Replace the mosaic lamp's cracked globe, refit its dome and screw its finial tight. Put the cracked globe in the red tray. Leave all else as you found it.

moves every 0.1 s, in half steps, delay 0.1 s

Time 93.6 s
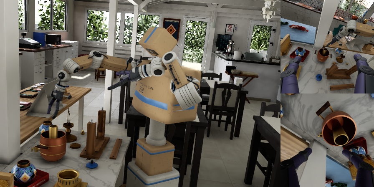C513 R381634644475595482558500419075t500454646i500545646e433555698 L474567594414540531517465592126t500575646i500426647e556565534

R491506538500502500500
R483512560500504500500
R477518578499506502500
R473522591499506502500
R473522596498506499500
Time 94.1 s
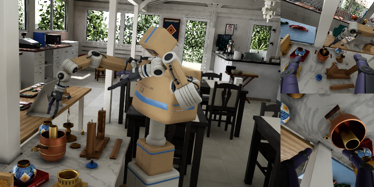C513 R377637655474595483556501417075t500454646i500545646e430556708 L474567594414540531517465592126t500575646i500426647e556565534

R472524597500508500500
R471524595500508500500
R471524595500506500500
R470522597500506500500
R472522593499508502500
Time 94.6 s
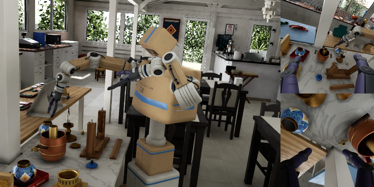C513 R368644680473595484551500414075t500454646i500545646e427559726 L474567594414540531517465592126t500575646i500426647e556565534

R473524596499508502500
R473528596499506502500
R472534588500506500500
R477548578500506500500
R483556560501506503500
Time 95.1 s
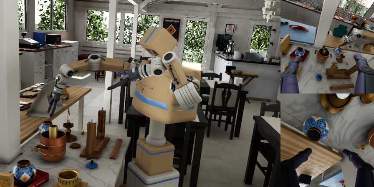C513 R360652704472595485545499411075t500454646i500545646e427565737 L474567595414540531517465592126t500575646i500426647e556565534

R488550545501504503500
R493534530
R498516514
hold
hold
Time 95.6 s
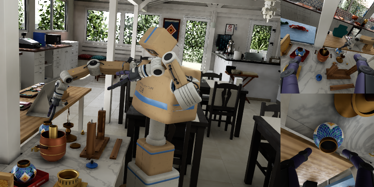C513 R356663715471595486543500410075t500454646i500545646e427574738 L474567595414540531517465592126t500575646i500426647e556565534

hold
R504496500
hold
R502504496
R496520489
R494530489
R495528491
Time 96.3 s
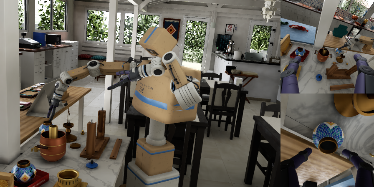C513 R356664715471595486543500410075t500454646i500545646e427576735 L474567595414540531517465592126t500575646i500426647e556565534

R497520496
R499514497
R501508498
R503502499
hold
